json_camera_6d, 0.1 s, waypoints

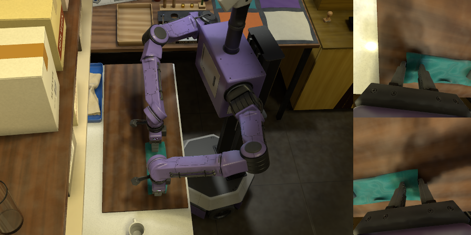R -93 118 1794, -5 65 76, -8 -76 64, 35. L -76 282 1676, -7 50 87, -8 -87 49, 34. Base. Camera 1540, 6 -59 -81
{"right": {"position": [-0.093, 0.118, 1.794], "rotation": [-0.995, 0.030, -0.093, -0.083, -0.760, 0.644], "gripper": 0.035}, "left": {"position": [-0.076, 0.282, 1.676], "rotation": [-0.995, 0.032, -0.095, -0.075, -0.868, 0.491], "gripper": 0.034}, "base": [0.000, 0.000, 0.000]}

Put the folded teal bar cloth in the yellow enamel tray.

{"right": {"position": [-0.093, 0.125, 1.793], "rotation": [-0.995, 0.032, -0.090, -0.084, -0.745, 0.662], "gripper": 0.030}, "left": {"position": [-0.077, 0.282, 1.679], "rotation": [-0.995, 0.030, -0.099, -0.073, -0.882, 0.466], "gripper": 0.034}, "base": [0.000, 0.000, 0.000]}
